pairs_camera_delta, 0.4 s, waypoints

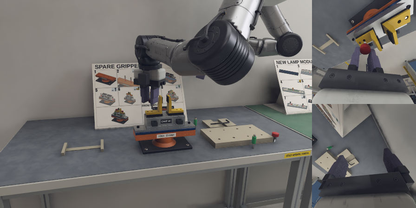R 218 -145 1141, -22 92 32, 20 -28 94, 94. L -21 -17 795, 0 96 28, 88 13 -45, 23. Base. Camera 392, 0 -96 -28

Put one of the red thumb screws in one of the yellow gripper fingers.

R: position x=+0 y=+0 z=+0 | L: position x=-2 y=+3 z=+4 rotation rx=+0.1 ry=-0.2 rz=+0.0 grip=-23 | base forward=+0 left=+0 turn_left=+0.0
